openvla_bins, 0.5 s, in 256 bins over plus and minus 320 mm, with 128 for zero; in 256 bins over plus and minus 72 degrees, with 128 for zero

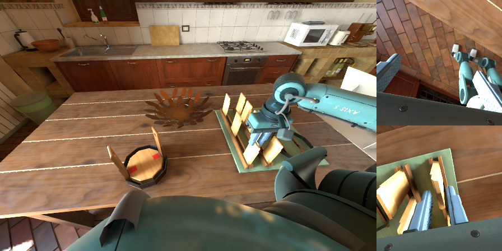R 246 58 453, 0 71 70, -100 6 -6, 22. L -513 54 131, 0 71 70, 93 -25 26, 110. Base. Head -21 45. Camera 509, 0 -71 -70

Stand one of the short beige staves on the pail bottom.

128 128 128 128 128 128 1 128 128 128 128 128 128 255 128 128 128 128 128
